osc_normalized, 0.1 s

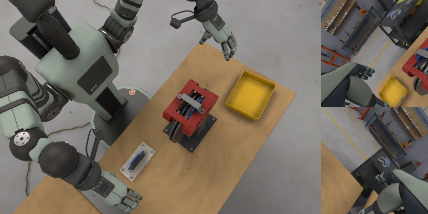R 538 -213 418, 0 2 -100, 100 0 0, 81, tips 13 -10 103, 18 89 104, 3 90 105, -11 90 102. L 493 269 417, 0 0 -100, -100 0 0, 81, tips 13 10 103, 18 -89 104, 3 -89 105, -11 -90 102. Base. Camera 671 -116 1010, -31 21 -93, 77 62 -12

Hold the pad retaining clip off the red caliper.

[0.063, 0.059, -0.075, 0.081, 0.005, 0.001, -1.00, 0.000, 0.000, 0.000, 0.000, 0.000, 0.000, 0.000, 0.000, 0.000, 0.000, 0.000, 0.000, -0.013, 0.057, -0.078, 0.000, 0.000, 0.000, -1.00, 0.000, 0.000, 0.000, 0.000, 0.000, 0.000, 0.000, 0.000, 0.000, 0.000, 0.000, 0.000, 0.000, 0.000, 0.000]
